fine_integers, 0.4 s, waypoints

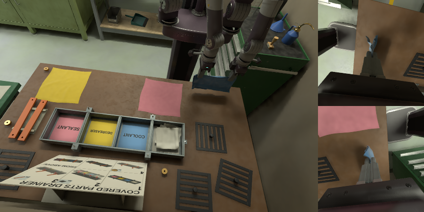R 371 28 147, 0 0 -100, -100 0 0, 3. L 366 207 146, -1 0 -100, 100 0 -1, 2. Base. Camera 1027 -207 812, -53 2 -85, -9 99 8
37115,2812,14719,-22162,22207,-43,259,36647,20720,14595,-22181,-22196,60,242,0,0,0

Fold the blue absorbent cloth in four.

31051,3292,14719,-22161,22207,-53,446,30583,21201,14595,-22196,-22164,68,132,-18,0,0
